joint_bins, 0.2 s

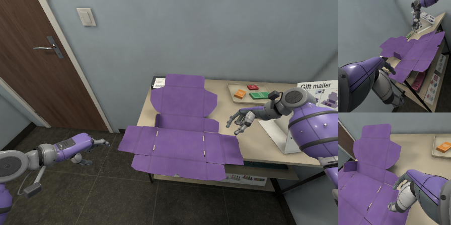R joints 56 39 -19 77 75 -87 18, 508 -233 913, -44 55 -71, 89 18 -42, 22, tips 15 22 125, 21 77 126, 5 41 64, -10 38 59. L joints -9 37 26 125 75 -57 -37, 358 291 902, 24 -17 -96, -78 55 -29, 44, tips 15 -6 124, 21 -88 125, 5 -40 64, -10 -38 59. Torso joints 468. Base. Camera 147 7 1358, 70 6 -71, 9 -100 0

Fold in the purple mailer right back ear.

153 111 120 75 122 129 115 58 128 128 128 128 128 128 128 128 128 128 128 128 150 132 97 131 99 124 154 116 128 128 128 128 128 128 128 128 128 128 128 128 128 128 128 128
